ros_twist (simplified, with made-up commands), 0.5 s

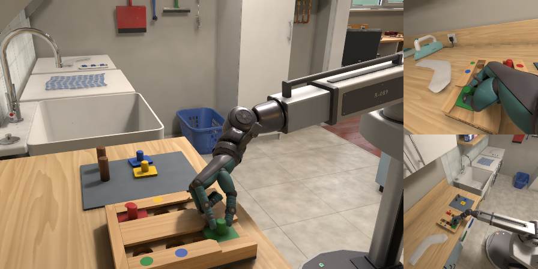R 713 281 939, -8 72 -69, 99 14 3, 0, tips 18 32 122, 16 61 122, 7 33 70, -8 28 64, -17 31 57. Base. Camera 874 807 1339, -21 -90 -38, -97 23 0

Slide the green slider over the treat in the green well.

twist: {linear: {x: 0.181, y: 0.022, z: 0.001}, angular: {x: 0.00, y: 0.00, z: 0.00}}
gripper: {position: 0.001}
thumb: {thumb_x: 0.000, thumb_y: 0.000, thumb_z: 0.000}
index: {index_x: 0.000, index_y: 0.000, index_z: 0.000}
middle: {middle_x: 0.000, middle_y: 0.000, middle_z: 0.000}
ring: {ring_x: 0.000, ring_y: 0.000, ring_z: 0.000}
little: {little_x: 0.000, little_y: 0.000, little_z: 0.000}
cmd_vel: {linear: {x: 0.000, y: 0.000}, angular: {z: 0.000}}
